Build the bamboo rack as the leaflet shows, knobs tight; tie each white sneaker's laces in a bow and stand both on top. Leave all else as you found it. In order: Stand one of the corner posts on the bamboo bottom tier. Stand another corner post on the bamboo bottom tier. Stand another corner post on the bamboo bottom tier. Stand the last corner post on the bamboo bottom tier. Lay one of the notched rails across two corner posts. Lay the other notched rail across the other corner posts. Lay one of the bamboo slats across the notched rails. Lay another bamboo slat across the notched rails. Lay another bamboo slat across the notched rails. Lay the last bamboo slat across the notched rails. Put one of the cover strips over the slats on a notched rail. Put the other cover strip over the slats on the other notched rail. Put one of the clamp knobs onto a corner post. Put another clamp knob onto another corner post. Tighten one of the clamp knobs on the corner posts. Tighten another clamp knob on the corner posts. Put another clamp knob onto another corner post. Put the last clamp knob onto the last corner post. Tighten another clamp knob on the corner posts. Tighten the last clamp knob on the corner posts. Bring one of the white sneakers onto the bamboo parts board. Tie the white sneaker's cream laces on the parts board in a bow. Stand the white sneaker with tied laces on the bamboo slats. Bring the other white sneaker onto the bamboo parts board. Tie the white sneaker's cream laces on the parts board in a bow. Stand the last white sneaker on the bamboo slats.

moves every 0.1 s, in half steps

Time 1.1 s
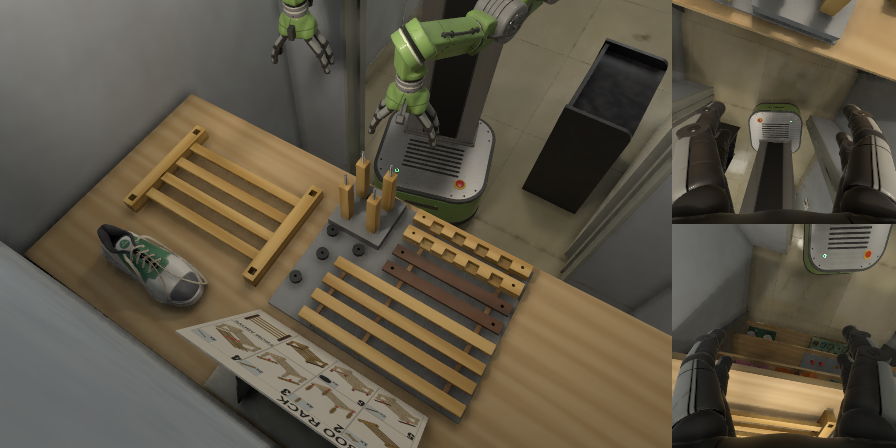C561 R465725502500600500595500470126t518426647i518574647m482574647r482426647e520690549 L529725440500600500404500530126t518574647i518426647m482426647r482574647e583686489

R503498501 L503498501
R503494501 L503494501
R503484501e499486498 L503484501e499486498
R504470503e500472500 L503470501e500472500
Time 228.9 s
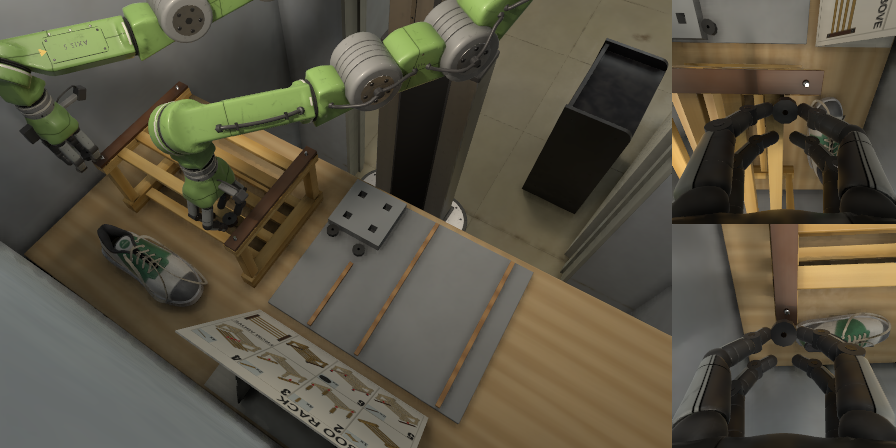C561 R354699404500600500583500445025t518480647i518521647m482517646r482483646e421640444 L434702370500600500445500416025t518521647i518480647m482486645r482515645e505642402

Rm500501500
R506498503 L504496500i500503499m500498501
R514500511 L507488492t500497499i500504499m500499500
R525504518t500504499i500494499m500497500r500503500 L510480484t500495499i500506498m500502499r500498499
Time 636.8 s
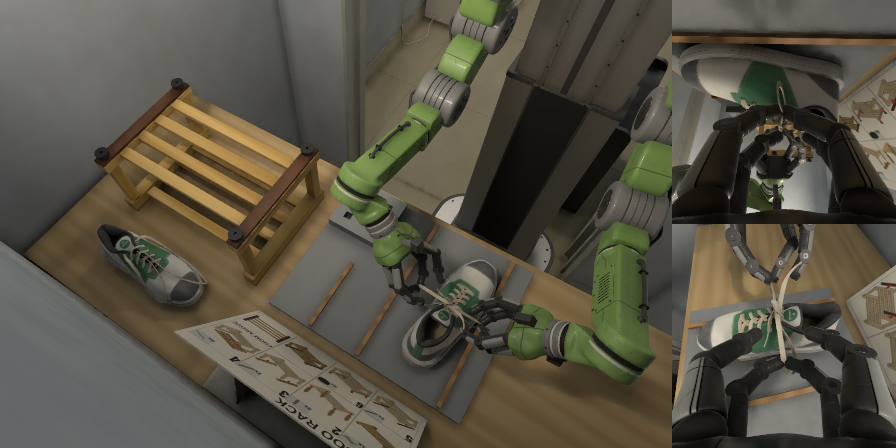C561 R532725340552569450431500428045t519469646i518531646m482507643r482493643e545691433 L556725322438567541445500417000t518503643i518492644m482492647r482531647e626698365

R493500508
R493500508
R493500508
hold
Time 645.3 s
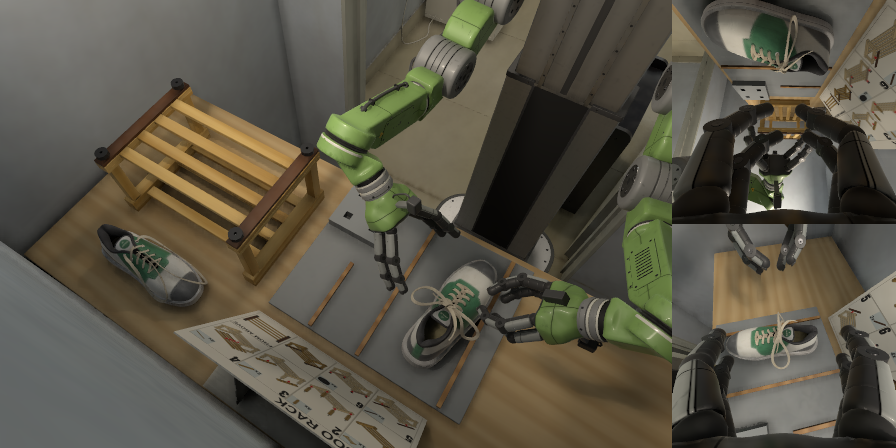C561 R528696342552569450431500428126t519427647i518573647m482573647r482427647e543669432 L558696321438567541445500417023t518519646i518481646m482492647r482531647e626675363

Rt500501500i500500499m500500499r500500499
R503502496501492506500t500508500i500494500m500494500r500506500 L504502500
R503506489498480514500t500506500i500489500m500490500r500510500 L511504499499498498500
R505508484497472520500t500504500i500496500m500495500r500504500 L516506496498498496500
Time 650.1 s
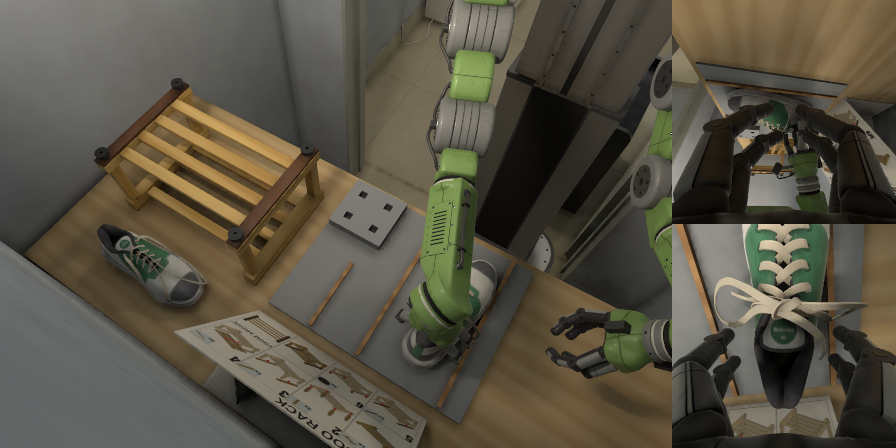C561 R537738321509599512577501436110t519437647i518563647m482563647r482437647e546664389 L590713309447582523459500409023t518519646i518481646m482492647r482531647e635680369

R504526507
R500514504
R500504504
hold
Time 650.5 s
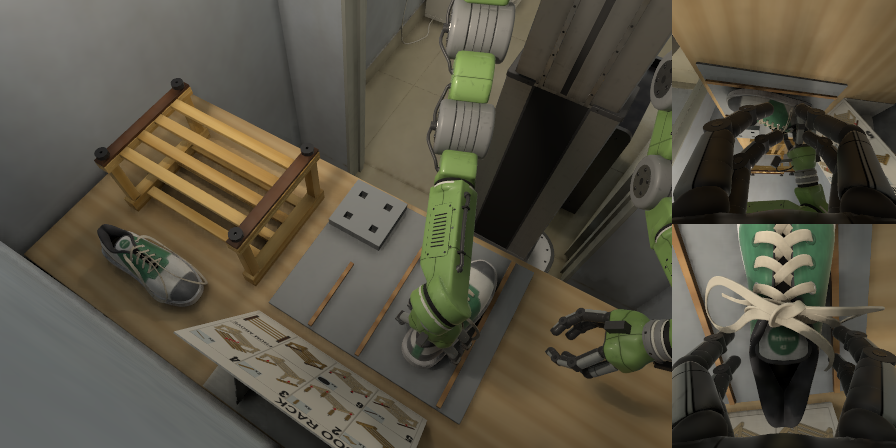C561 R537742322509599512577501436110t519437647i518563647m482563647r482437647e546665389 L590713309447582523459500409023t518519646i518481646m482492647r482531647e635680369

hold
Rt500507500i500494500m500495500r500506500
Rt500513500i500489500m500490500r500511500
Rt500512500i500488500m500489500r500512500
Rt500507500i500488500m500489500r500512500
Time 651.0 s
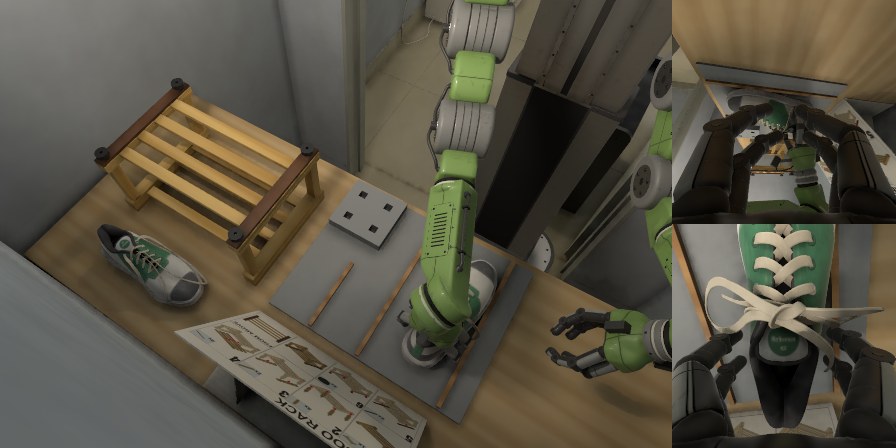C561 R537742322509599511577500436089t519448647i518553647m482554647r482447647e546665389 L590713309447582523459500409023t518519646i518481646m482492647r482531647e635680369

Rt500503500i500488500m500489500r500512500
Rt500503500i500488500m500489500r500512500
Rt500505500i500501500m500488500r500512500
Rt500508500i500501500m500501500r500499500
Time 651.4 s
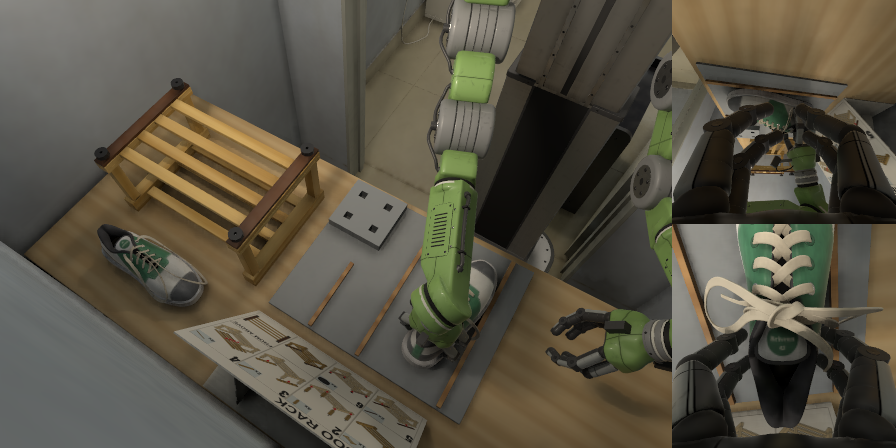C561 R537742322509599511577500436078t519453647i518547647m482545647r482455647e546665389 L590713309447582523459500409023t518519646i518481646m482492647r482531647e635680369

Rt500509500r500499500
Rt500508500
Rt500503500i500492500m500492500r500508500
Rt500514498i500474498m500474497r500525497
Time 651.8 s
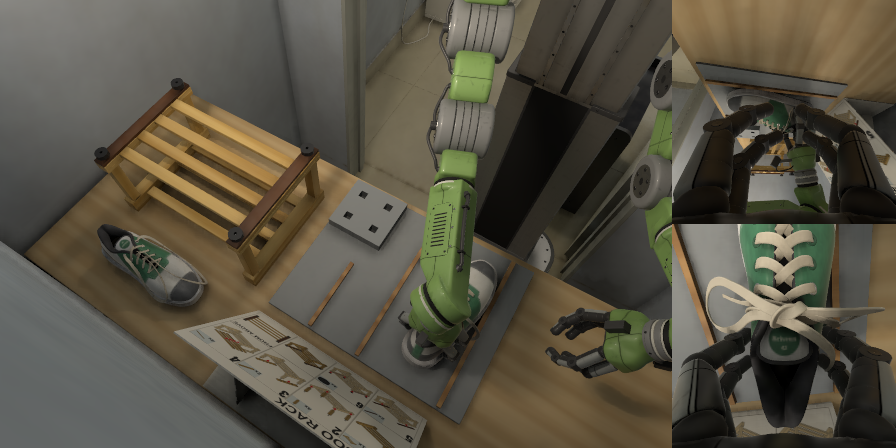C561 R537742322509599511577500436073t519459647i518548647m482546647r482455647e546665389 L589713309447582523459500409023t518519646i518481646m482492647r482531647e635680369

Rt500525494i500458491m500459490r500539490
Rt500530492i500455488m500455487r500544487
Rm500457487
Rm500458488
hold
Rm500457488
hold
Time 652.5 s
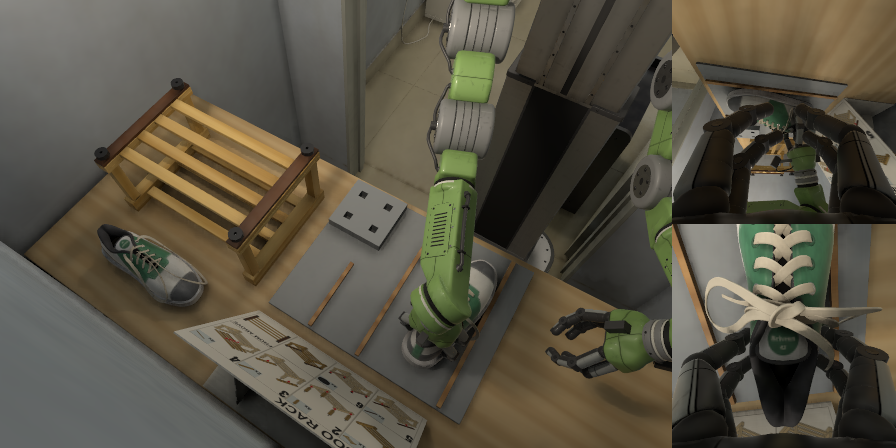C561 R537742322509599511577500436069t519460646i518545647m482543647r482457646e546665389 L590713309447582523459500409023t518519646i518481646m482492647r482531647e635680369

R499492503502498499500
R499476503504498495500
R498460501508500494500
R498454501510500493500
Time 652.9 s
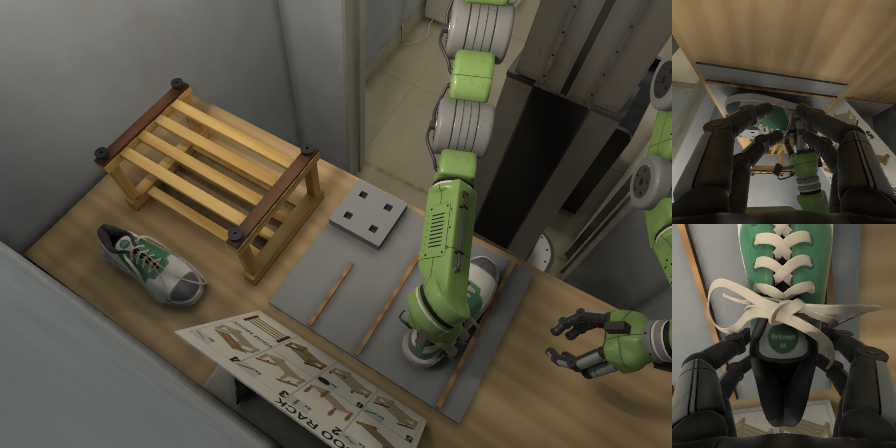C561 R537738322512598515577500436069t519460647i518545647m482543647r482457646e546662388 L589713309447582523459500409023t518519646i518481646m482492647r482531647e635680369

R499452503511500490500
R499452503511500490500
R497464504510500493500
R497482504
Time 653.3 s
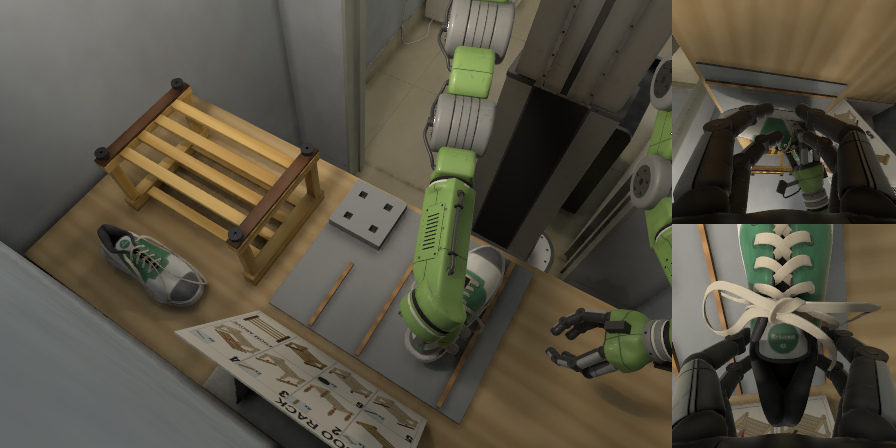C561 R537730322517596521577500436069t519460647i518545647m482543647r482457646e543655383 L590713309447582523459500409023t518519646i518481646m482492647r482531647e635680369

R500492504e496494493
Re498500496
Rt500532491i500454487m500455486r500545486
hold
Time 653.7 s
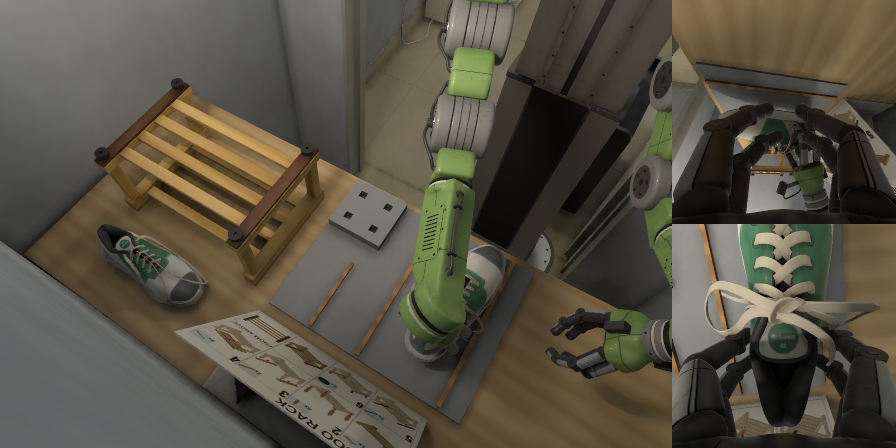C561 R537730322517596521577500436069t519460647i518545647m482543647r482457646e543656383 L589713309447582523459500409023t518519646i518481646m482492647r482531647e635680369

hold
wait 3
R493470508501506497500
R484444513501510497500
R474424516502514499500
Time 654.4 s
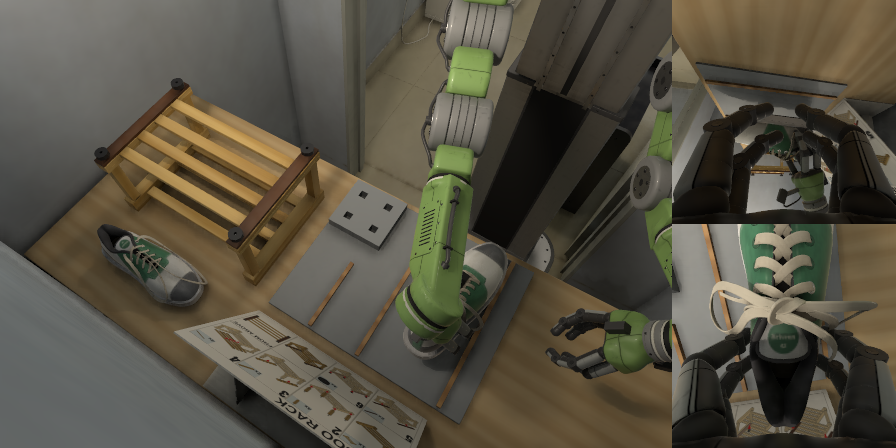C561 R536725322518596520575500434069t519460646i518545647m482543647r482457646e543656385 L590713309447582523459500409023t518519646i518481646m482492647r482531647e635680369

R468418521504518498500e481480512
R458414524504524498500
R450420530504528498500
R441430537503532496500e468450525 Le498502496
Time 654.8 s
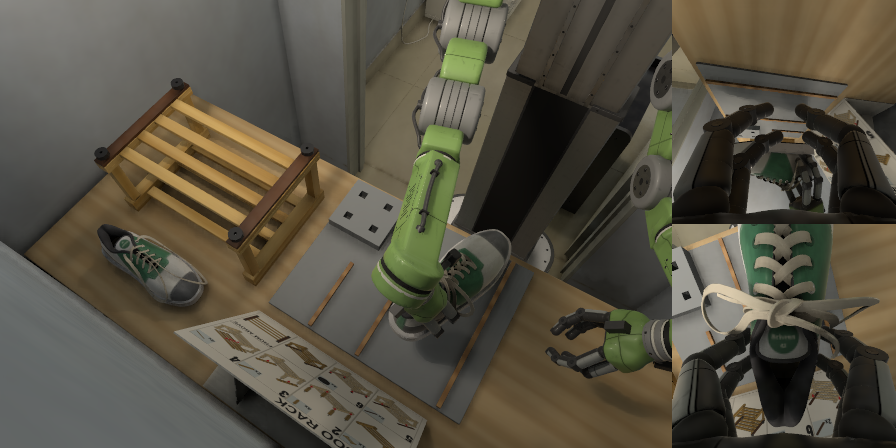C561 R529710326521596518565500424069t519460646i518545647m482543647r482458646e538651389 L590713309447582523459500409023t518519646i518481646m482492647r482531647e635680369

R433438541503534496500
R431442545504536498500
R432446547502538499500
R432450547502538499500
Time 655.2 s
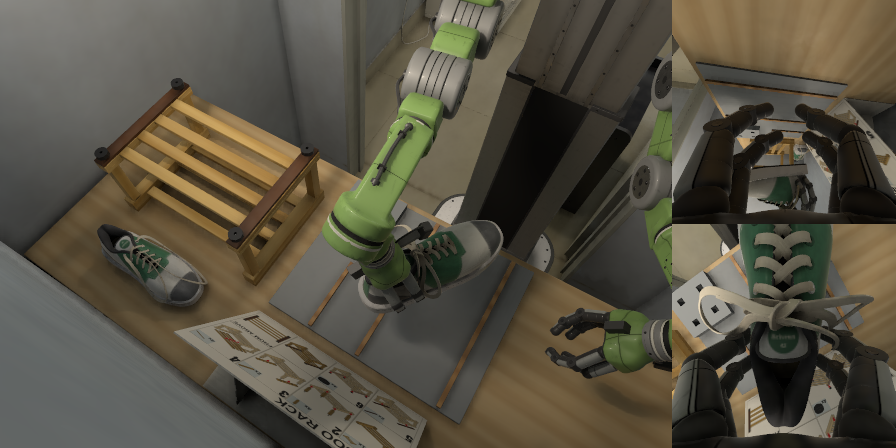C561 R514696335526596511541500409069t519460646i518545647m482543647r482458646e532643397 L589713309447582523459500409023t518519646i518481646m482492647r482531647e635680369

R430454547504540498500
R431460549504540498500
R434466550502538499500
R436476551502538499500
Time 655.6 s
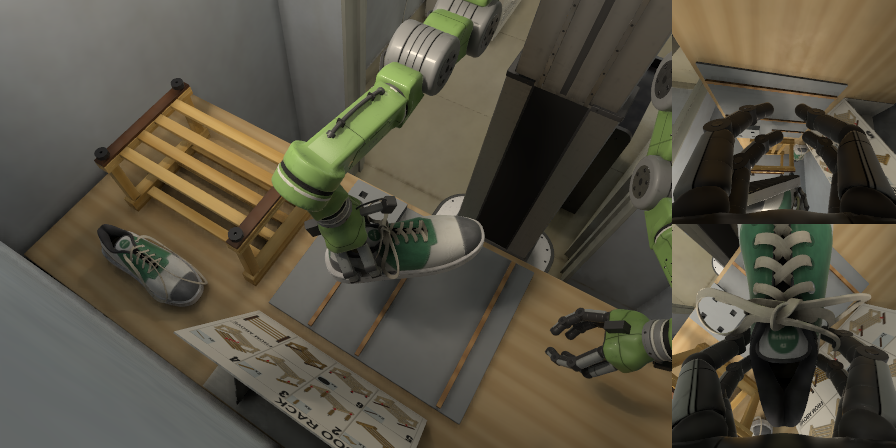C561 R500688345528596504513501401069t519460646i518545647m482543647r482458646e527637405 L589713309447582523459500409023t518519646i518481646m482492647r482531647e635680369

R436480551501538497500e474500532
R438484550501538497500
R438486550500538500500
R438488550500538500500
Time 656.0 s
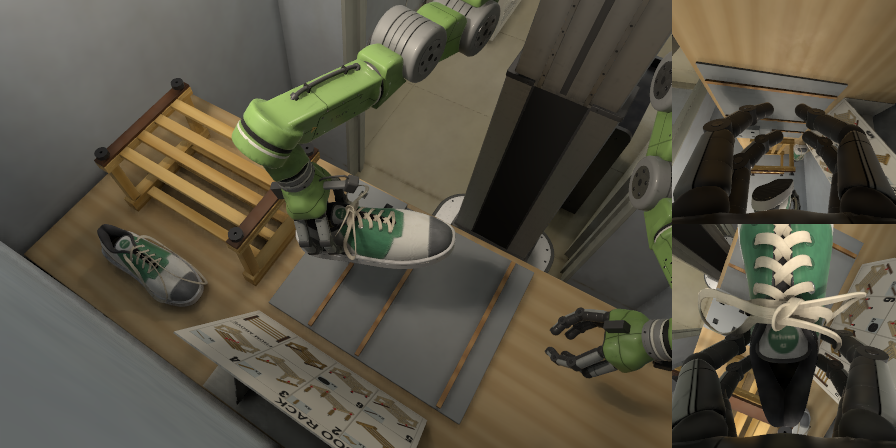C561 R486685355528596496485500401069t519460646i518545647m482543647r482458646e522637413 L589713309447582523459500409023t518519646i518481646m482492647r482531647e635681369

R441488551500538500500
R441488551500538500500
R442488553502538499500
R441490555502538499500e476502528
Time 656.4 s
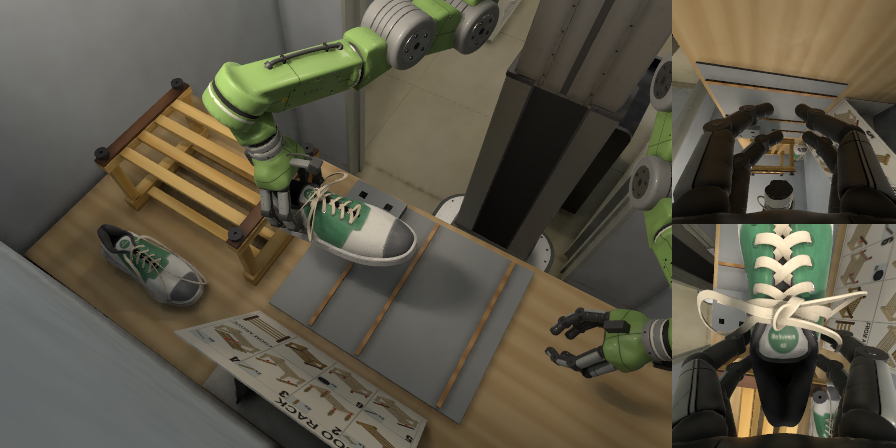C561 R473684365526596489457501410069t519460646i518545647m482543647r482458646e518636419 L589713309447582523459500409023t518519646i518481646m482492647r482531647e635681369

R443490554500538500500
R443494556499540498500
R444492558500540500500
R446496562498538501500
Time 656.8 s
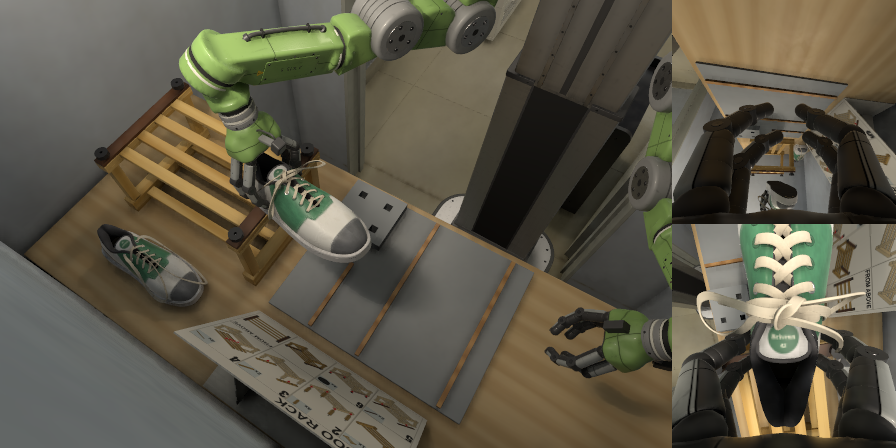C561 R461683377522596482433501426069t519460646i518545647m482543647r482458646e514637426 L589713309448582523459500409023t518519646i518481646m482492647r482531647e635681369

R446496562498538501500
R447498563500538500500
R447498563500538500500
R449498562498538501500
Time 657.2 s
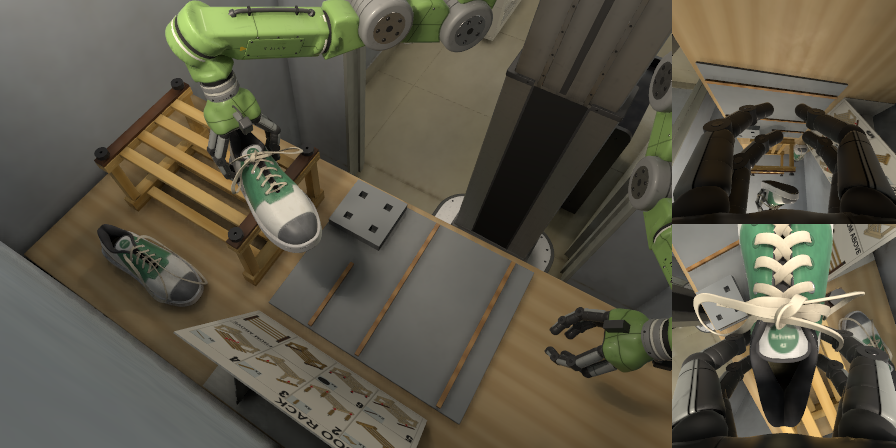C561 R449683390516596477415501447069t519460646i518545647m482543647r482458646e510637432 L589713310447582523459500409023t518519646i518481646m482492647r482531647e635681369

R447498563498538501500e481512528 Le499498498
R450498564500538500500e480510526
R450498564500538500500
R449498562498538501500
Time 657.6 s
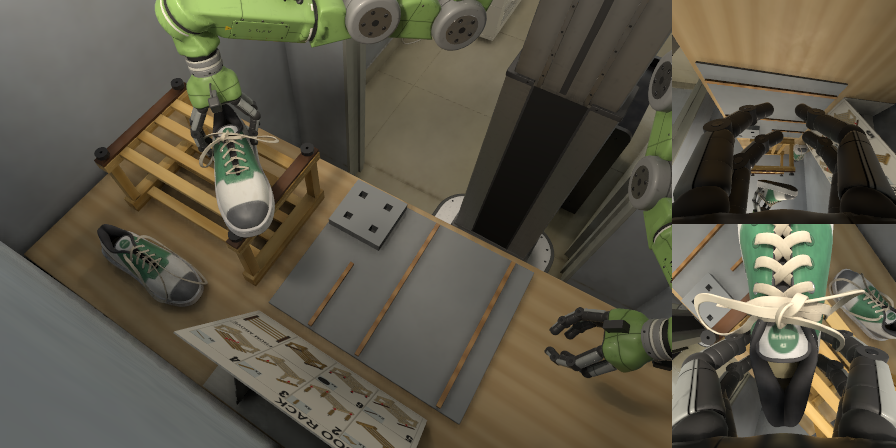C561 R437684403508596474404501473069t519460646i518545647m482543647r482458646e506638438 L589713310447582523459500409023t518519646i518481646m482492647r482531647e635681369

R452500563498538501500
R453500562499540503500
R457502560499540503500
R460502561499538503500
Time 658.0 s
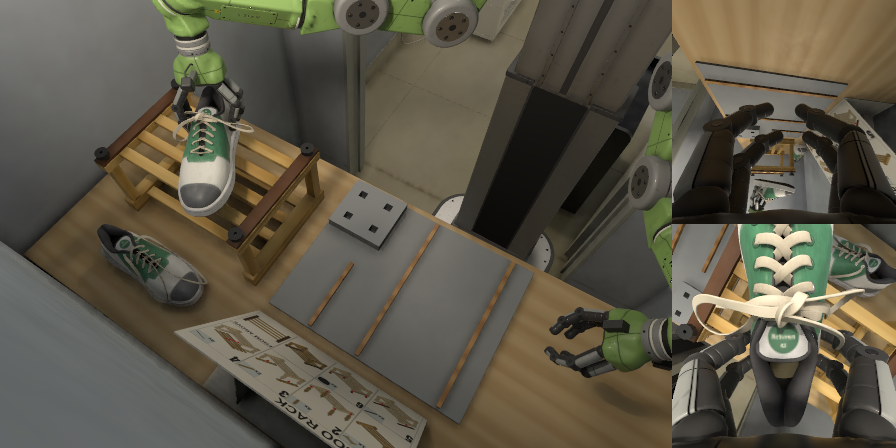C561 R427685416500596472400501502069t519460646i518545647m482543647r482458646e502638444 L589713310448582523459500409023t518519646i518481646m482492647r482531647e635681369

R460504561501538502500
R461506560501538502500
R463506560498538501500
R463506560499538503500
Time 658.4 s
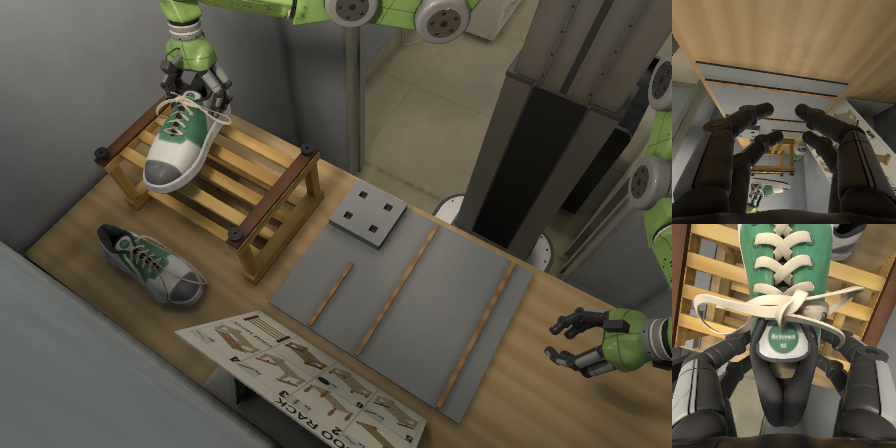C561 R418687429493596474404501529069t519460646i518545647m482543647r482458646e499638449 L589713310448582523459500409023t518519646i518481646m482492647r482531647e635681369

R463506560499538503500
R468506555499536503500
R472502546499532503500
R485500528499518503500
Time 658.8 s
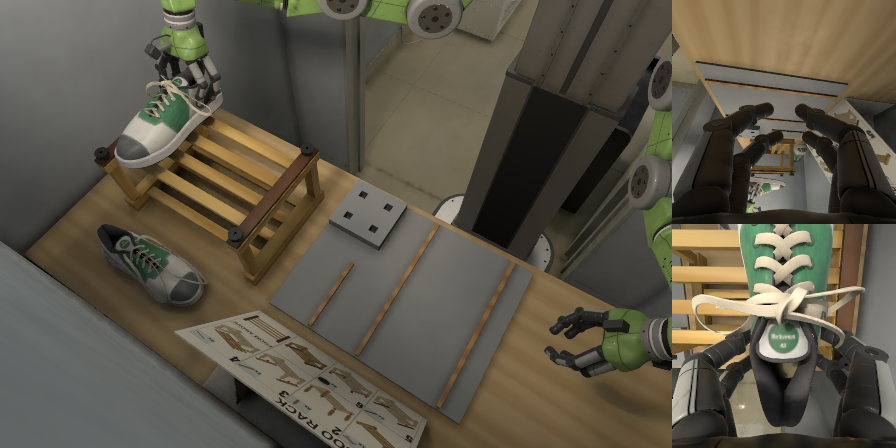C561 R410689441486596477415501553069t519460646i518545647m482543647r482458646e496637453 L589713310448582523459500409023t518519646i518481646m482492647r482531647e635681369

R497496511499506503500
hold
R505494497
R505494497497500504500
